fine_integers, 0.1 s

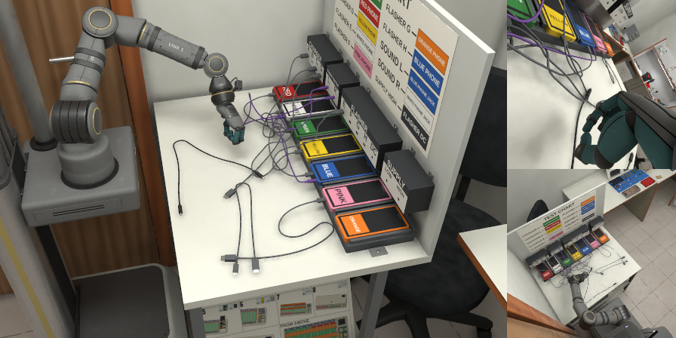R 446 23 850, -16 -6 -99, 35 -94 0, 1, tips 15 24 90, 17 38 95, 5 36 62. Base. Camera 254 -1139 1760, 16 74 -65, 97 -22 -1
44621,2256,85048,30550,5444,-2644,60,1464,2407,9019,1728,3829,9488,542,3626,6237,0,0,0

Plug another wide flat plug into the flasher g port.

44544,2253,83462,30540,5437,-2639,95,1464,2322,9030,1727,3927,9682,539,3640,6222,-4,-16,0
